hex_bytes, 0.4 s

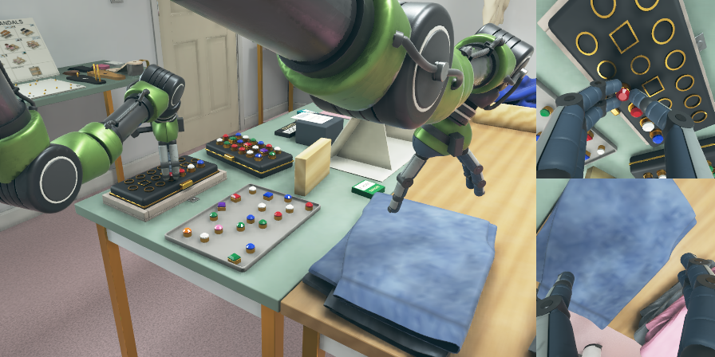R 281 343 670, 12 98 15, 97 -15 20, 126, tips 0 -75 146, 12 74 147, -12 74 147. L -239 437 981, 0 100 1, -26 0 97, 8, tips 0 12 145, 12 -13 147, -12 -13 146. Camera 503, 0 42 91, 100 1 0

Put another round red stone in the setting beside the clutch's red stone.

800800800800800800000800800800800800800800800800800800800800800800DD380085F80780079780580079F809
